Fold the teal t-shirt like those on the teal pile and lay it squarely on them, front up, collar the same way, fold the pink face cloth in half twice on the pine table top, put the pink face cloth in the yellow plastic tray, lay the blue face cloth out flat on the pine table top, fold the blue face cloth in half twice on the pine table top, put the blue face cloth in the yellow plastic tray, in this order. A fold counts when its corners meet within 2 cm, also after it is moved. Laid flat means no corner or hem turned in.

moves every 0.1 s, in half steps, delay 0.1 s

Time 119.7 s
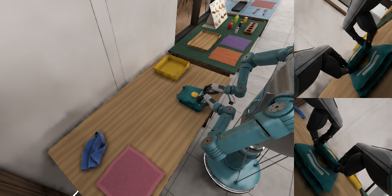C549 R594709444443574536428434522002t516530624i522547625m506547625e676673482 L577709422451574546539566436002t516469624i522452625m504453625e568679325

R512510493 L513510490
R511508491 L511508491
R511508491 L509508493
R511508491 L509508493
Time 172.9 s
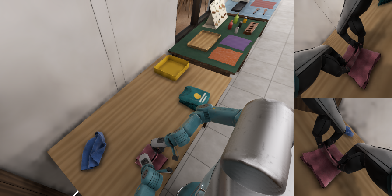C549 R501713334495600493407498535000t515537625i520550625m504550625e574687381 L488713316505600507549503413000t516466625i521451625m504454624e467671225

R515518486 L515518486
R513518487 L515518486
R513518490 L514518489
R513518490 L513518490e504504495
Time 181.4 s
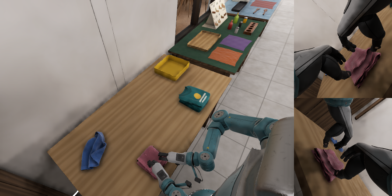C549 R512713324454584529415449510045t515517624i521577625m504577626e595689369 L495712311467589532550545426036t515478624i521428625m504428625e486683213

R501508502517494515500 L499506508513496513500
R501508502515496513500 L498506507513496513500
R500504500510498507500 L498504504
L500500503502498503500
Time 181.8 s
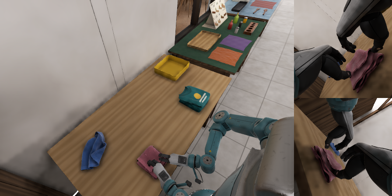C549 R511714324445575536420440501045t515517624i521577625m504577626e598691369 L494713312458582539547556432036t515478624i521428625m504428625e488687213

hold
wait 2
R500500500
R498502501 L501506502
R497508502 L502516506
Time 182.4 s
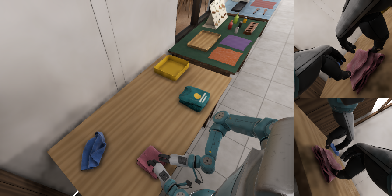C549 R511714324444574537420440500045t515517624i521577625m504577626e598691368 L494713313457582539548557433036t515478624i521428625m504428625e489687214

R497510502 L505522509
R497512502 L503522510
R496512501 L502518509
R496512501 L500514507
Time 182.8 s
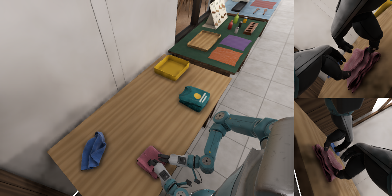C549 R511716325444574537420440500045t515517624i521577625m504577625e598691368 L495717314457582539547557433036t515478624i521428625m504428625e490689215

R496514501e496498498 L499512506
R494516499 L496510505
R496514498 L495508504
R496514498 L495506504
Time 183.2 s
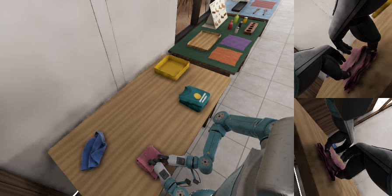C549 R510719325444574537420440500045t515517624i521577625m504577625e598691368 L495720316457582539548557433036t515478624i521428625m504428625e491690216

R497510500 L494504505
R499508498 L494502505
R500506500 L494500505
R500504500 L495500506e492494506
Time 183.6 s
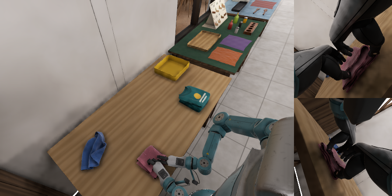C549 R509721324444574537420440500045t515517624i521577625m504577626e598692367 L493721316457582539548557433036t515478624i521428625m504428625e491690216

R500504500 L495500506
Rt501499500 L494500505
hold
Rt501498501
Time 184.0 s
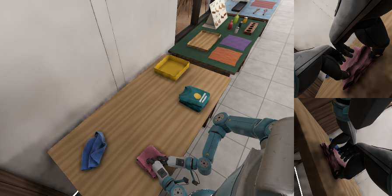C549 R509722324444575537420440500044t515518624i521577625m504577626e598693367 L492721318458582539548557433036t515478624i521428625m504428625e490689217

Rt501497501
hold
Rt501497500
Rt501496500 L500502500t500495500i500504500m500505500
L502504499
L502504496i500504500m500505500
L502502496t500496500i500504500m500505500
